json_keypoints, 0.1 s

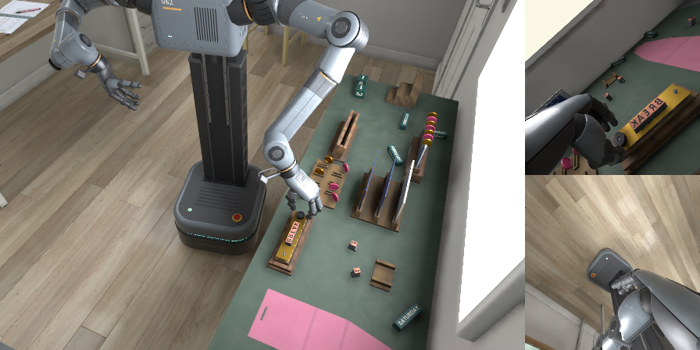R 249 -181 215, -9 91 -39, -20 -40 -89, 96, tips 17 -13 122, 29 106 123, 6 107 125, -18 107 121. L 500 418 72, 0 -1 -100, -29 -96 1, 36, tips 16 -21 124, 26 -73 125, 6 -73 124, -13 -41 66. Base. Camera 1222 421 1009, -66 -11 -74, -19 98 2
{"right": {"points": [260.0, -290.4, 262.4, 260.5, -157.2, 266.9, 237.1, -204.2, 163.5], "thumb": [16.9, -12.7, 121.9], "index": [29.1, 106.0, 123.5], "middle": [5.6, 107.0, 124.6], "ring": [-18.0, 106.8, 121.1]}, "left": {"points": [500.3, 419.1, 191.7, 491.9, 391.6, 71.8, 508.1, 445.2, 71.5], "thumb": [16.3, -20.6, 124.0], "index": [25.9, -73.1, 124.8], "middle": [5.6, -73.2, 124.5], "ring": [-13.2, -40.7, 66.2]}, "base": [0.0, 0.0, 0.000]}

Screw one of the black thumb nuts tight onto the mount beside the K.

{"right": {"points": [260.2, -290.5, 262.2, 260.7, -157.3, 266.8, 237.2, -204.2, 163.3], "thumb": [16.8, -12.7, 121.9]}, "left": {"points": [501.3, 417.2, 183.5, 499.4, 389.7, 63.5, 502.7, 445.3, 63.6], "thumb": [16.4, -20.6, 124.0], "index": [26.3, -73.0, 124.9], "middle": [5.6, -73.1, 124.5], "ring": [-13.4, -41.0, 66.0]}, "base": [0.1, 0.0, 0.000]}
